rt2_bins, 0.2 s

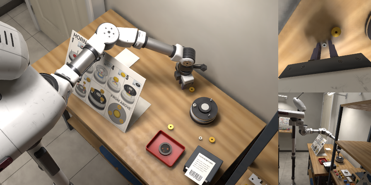R 829 -172 815, 1 1 -100, -47 -88 -1, 25. Base. Camera 62 -655 2195, 36 37 -85, 70 -72 -1

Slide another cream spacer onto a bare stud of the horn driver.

0 128 128 127 128 128 128 234 128 128 128
